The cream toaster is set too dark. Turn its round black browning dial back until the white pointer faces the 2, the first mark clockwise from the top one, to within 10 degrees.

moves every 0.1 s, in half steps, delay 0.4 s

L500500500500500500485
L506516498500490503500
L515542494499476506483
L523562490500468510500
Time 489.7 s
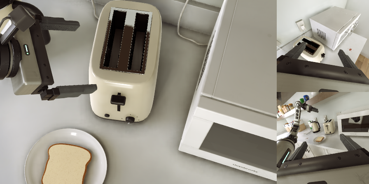C562 R525668211476507597597503524110e536736151 L486643340579551535529521406110e399672315

L523566490500464510485
L522566489500464510500
L523570488501464512485
L523572488501464512500
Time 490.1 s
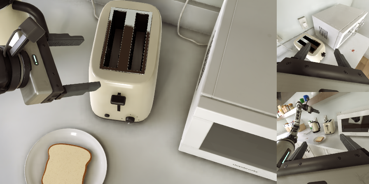C562 R525668211476507597597503524110e536736151 L488649339573553544539521410080e399673315

L523572488501464512485
L523574488501464512500
L525576486503464510500e558426491
L525578486503466510500e578432491
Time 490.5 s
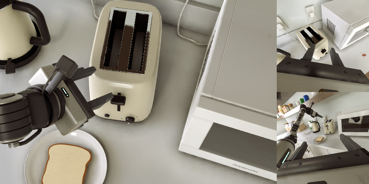C562 R525668211476507597597503524110e536736151 L493664337554558561559526424050e400668314

L524578489503466510500e594438489
L526580491503464510500e610448487
L528584494504464512500e623466487
L529588496504466512500e628498497
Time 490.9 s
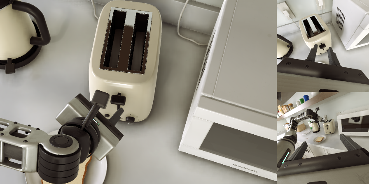C562 R525668211476507597597503524110e536736151 L498680334531560574574533442035e409652312

L529590498504466512500e627526502
L528594504506466511500e626540498
L530596507508466511500e619558495
L523572508506476508500e583560500
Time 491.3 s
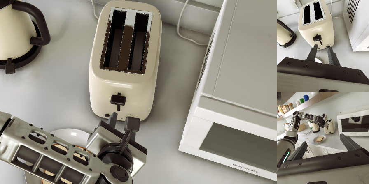C562 R525668211476507597597503524110e536736151 L504697332505558581583542464035e432641309

L511536504501490504500e532536503
hold
L499498498
L500498500500500500500
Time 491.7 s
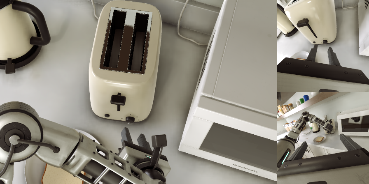C562 R525668211476507597597503524110e536736151 L510717333480554582586550488035e459649308

L494514519502500509500
L489536548501500522500e513530508
L487544560502500529500e516540511
L486536551502500529500e514538509
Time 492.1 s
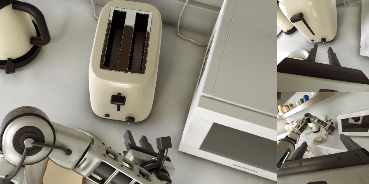C562 R525668211476507597597503524110e536736151 L511719333478553582585551490035e463654308

L487520532502500523500e510530507
L490512523501500514500
L495506514500500507500
hold
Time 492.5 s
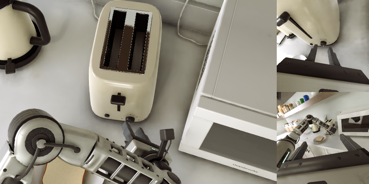C562 R525668211476507597597503524110e536736151 L509726343470548582576564491035e465659309

L500500500
L500500500500500500479
hold
hold
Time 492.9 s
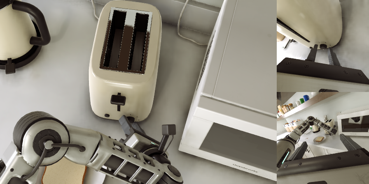C562 R525668211476507597597503524110e536736151 L507728347465544583570571491035e467663310

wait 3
L500500500500500483500
L502502499498500467500
L502502499494500459500
L502502499494500459500
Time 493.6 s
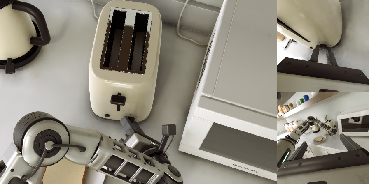C562 R525668211476507597597503524110e536736151 L507728347465544583570571492023e467663310

L502502499496500461500
L502502499496500461500
L502500499496500461500
L502500499496500461500e453496510
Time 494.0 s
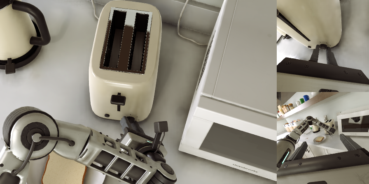C562 R525668211476507597597503524110e536736151 L507728347474552582582556490023e461662313

L503500500496500461500e456490505
L503500500497500462500e460488503
L503500500497500462500
L503500500496500461500
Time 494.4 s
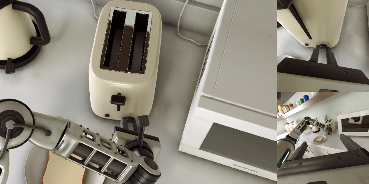C562 R525668211476507597597503524110e536736151 L508728347491560580595529488023e450661317

L503500500496500461500e449512508
L503500500496500461500e455504504
L503500500496500461500
L503500500496500461500
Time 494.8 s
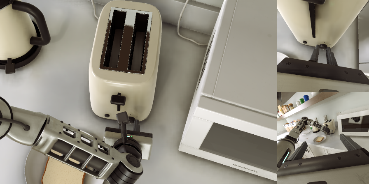C562 R525668211476507597597503524110e536736151 L508728347509563577599501488023e441660318

L503500500497500462500
L502500499498500464512
L500500500498500477500
hold
